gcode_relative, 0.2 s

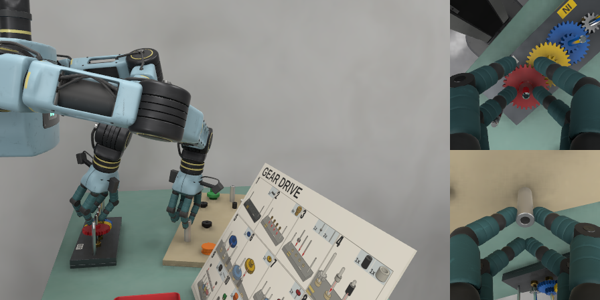R 422 -11 70, -14 10 -98, -56 -83 0, 12, tips 19 -14 130, 19 14 130, -19 6 128, -19 -6 128. L 200 -18 101, -26 27 -93, 73 68 -1, 16, tips 19 16 131, 19 -16 131, -19 -17 131, -19 17 131. Base. Camera 275 -947 424, 26 95 -17, 97 -26 3

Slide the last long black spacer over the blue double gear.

T1 G91 G1 X0.0 Y0.0 Z0.0 A0.0 B0.0 C0.0 S0.0
T1 M100 (thumb) 0.0 1.2 0.8
T2 G91 G1 X0.0 Y0.0 Z0.0 A0.0 B0.0 C0.0 S17.0
